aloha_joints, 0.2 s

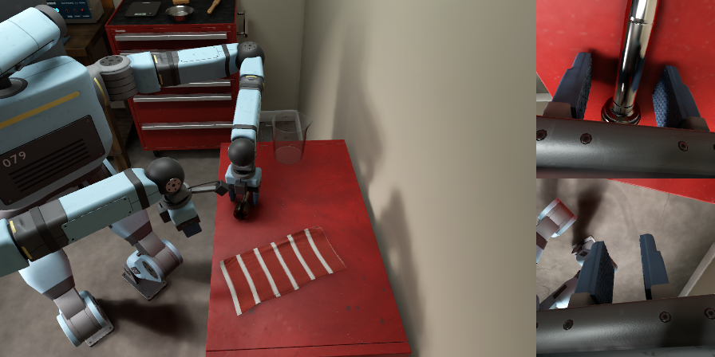R joints 97 3 -92 84 -85 80 14, 566 128 140, 7 14 -99, 92 -39 1, 28. L joints 92 63 -103 115 86 -80 -6, 515 355 22, 0 0 -100, 85 53 0, 60. Torso joints 252. Camera 1067 -150 826, -48 53 -70, 74 67 0
[1.601, 1.103, -1.795, 2.001, 1.502, -1.389, -0.108, 0.64, 1.690, 0.052, -1.613, 1.458, -1.491, 1.401, 0.239, 0.30, 0.252]

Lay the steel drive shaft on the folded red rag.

[1.591, 1.102, -1.798, 1.999, 1.492, -1.379, -0.107, 0.64, 1.690, 0.052, -1.613, 1.459, -1.491, 1.401, 0.239, 0.30, 0.252]
